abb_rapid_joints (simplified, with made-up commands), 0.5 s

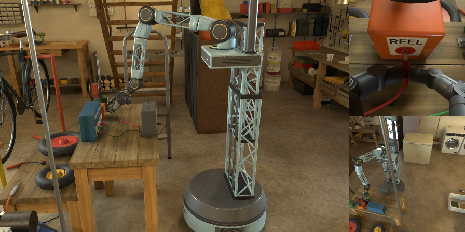R joints 26 76 11 100 -9 -38 74, 814 -176 49, 71 -5 -70, -4 -100 3, 6, tips 0 -17 157, 30 94 176, 0 13 161, -30 95 176. Torso joints 787. Base. Camera 488 2017 833, -6 -93 -36, -100 7 -2
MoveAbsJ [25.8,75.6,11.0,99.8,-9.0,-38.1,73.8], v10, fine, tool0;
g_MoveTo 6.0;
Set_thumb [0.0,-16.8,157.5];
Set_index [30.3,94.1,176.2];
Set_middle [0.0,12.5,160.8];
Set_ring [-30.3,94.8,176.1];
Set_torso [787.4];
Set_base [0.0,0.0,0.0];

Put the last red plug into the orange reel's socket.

MoveAbsJ [26.4,76.2,11.1,101.0,-9.6,-40.3,73.6], v30, fine, tool0;
g_MoveTo 9.7;
Set_thumb [0.0,-19.2,157.4];
Set_index [30.3,94.2,176.1];
Set_middle [0.0,14.6,161.3];
Set_ring [-30.3,94.4,176.2];
Set_base [0.3,0.0,0.0];
